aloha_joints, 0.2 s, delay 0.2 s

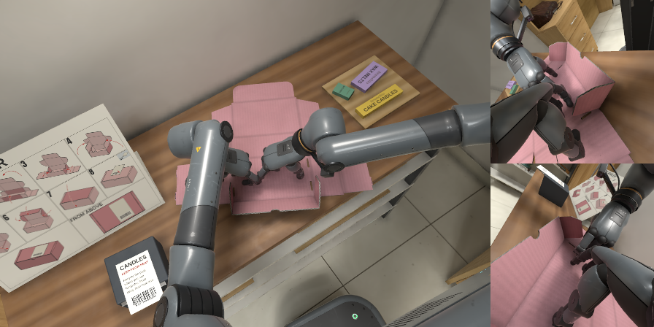R joints 45 39 -76 94 54 -34 2, 523 1 16, 1 0 -100, 42 91 1, 65, tips 17 -9 122, 29 102 125, 6 44 75, -13 40 67. L joints 33 22 -32 75 62 -84 -82, 561 114 25, 13 13 -98, 35 92 17, 28, tips 17 -16 108, 27 -77 109, 6 -44 74, -13 -41 66. Torso joints 762. Base. Camera 158 201 858, 46 -15 -88, -43 -90 -7
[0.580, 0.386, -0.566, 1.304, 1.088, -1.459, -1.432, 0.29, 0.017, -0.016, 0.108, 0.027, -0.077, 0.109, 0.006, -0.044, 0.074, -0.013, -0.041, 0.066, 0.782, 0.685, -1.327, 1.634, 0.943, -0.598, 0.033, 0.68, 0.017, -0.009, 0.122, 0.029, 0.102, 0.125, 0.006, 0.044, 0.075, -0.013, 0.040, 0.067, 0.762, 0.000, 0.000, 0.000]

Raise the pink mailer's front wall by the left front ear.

[0.659, 0.360, -0.540, 1.197, 1.139, -1.478, -1.454, 0.29, 0.017, -0.016, 0.108, 0.027, -0.078, 0.108, 0.006, -0.044, 0.075, -0.013, -0.041, 0.066, 0.787, 0.668, -1.345, 1.605, 0.949, -0.615, 0.023, 0.53, 0.017, -0.008, 0.122, 0.028, 0.091, 0.127, 0.006, 0.044, 0.075, -0.013, 0.040, 0.067, 0.762, 0.000, 0.000, 0.000]
